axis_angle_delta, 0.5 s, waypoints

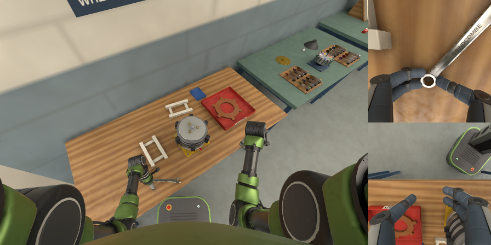R 442 -379 1024, 0 0 -100, -59 81 0, 52, tips 0 -35 145, 12 34 146, -12 34 147. L 289 209 799, 5 3 -100, -86 -51 -5, 17, tips 0 18 127, 12 -15 130, -12 -18 130. Base. Camera 99 -4 1818, 52 -2 -85, -3 -100 0

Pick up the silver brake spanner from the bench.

right position: 0.0 0.0 0.0; gripper: 5.3; thumb: 0.0 0.0 0.0; index: 0.0 0.1 0.1; middle: 0.0 0.0 0.0
left position: 4.7 8.8 0.1; rotation: 0.00 0.01 -1.00 37.3; gripper: 0.3; thumb: 0.0 -0.9 -0.3; index: 0.0 0.7 -0.3; middle: 0.0 0.8 -0.4
base: 0.0 0.0 0.0
